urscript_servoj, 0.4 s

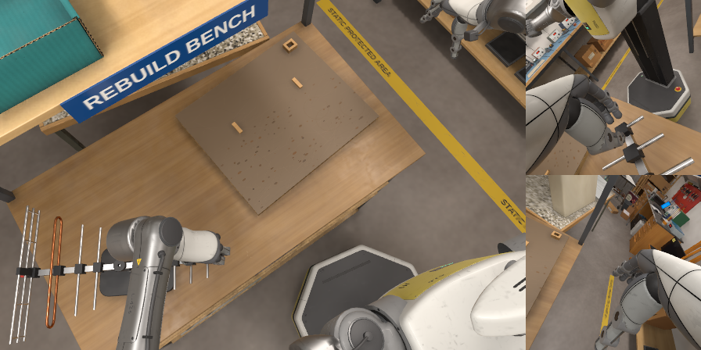R joints 69 74 -39 99 -106 86 -141, 632 -297 275, 0 0 -100, 100 0 0, 104, tips 9 -10 133, 25 112 135, 7 113 135, -11 113 131. L joints 81 113 -80 122 144 -81 -90, 364 437 176, 0 0 -100, 36 93 0, 21, tips 15 -30 134, 26 -68 136, 7 -68 135, -12 -46 61. Torso joints 609. Base. Camera 231 357 1098, 28 -12 -95, -39 -92 0
servoj([1.2114, 1.2835, -0.6728, 1.7338, -1.8566, 1.4950, -2.4651]) # right
rq_move(0) # right
set_thumb([0.009, -0.010, 0.133]) # right
set_index([0.025, 0.112, 0.135]) # right
set_middle([0.007, 0.113, 0.135]) # right
set_ring([-0.011, 0.113, 0.131]) # right
servoj([1.4160, 1.9649, -1.4013, 2.1338, 2.5066, -1.4127, -1.5770]) # left
rq_move(202) # left
set_thumb([0.015, -0.030, 0.134]) # left
set_index([0.026, -0.068, 0.136]) # left
set_middle([0.007, -0.068, 0.135]) # left
set_ring([-0.012, -0.046, 0.061]) # left
set_torso([0.609])
set_base([0.000, 0.000, 0.0000])

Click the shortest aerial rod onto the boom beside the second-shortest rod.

servoj([1.4709, 1.9938, -1.3156, 2.0514, 2.5742, -1.5741, -1.5383]) # left
rq_move(192) # left
set_thumb([0.015, -0.030, 0.135]) # left
set_index([0.026, -0.071, 0.136]) # left
set_middle([0.007, -0.071, 0.135]) # left
set_ring([-0.011, -0.043, 0.071]) # left
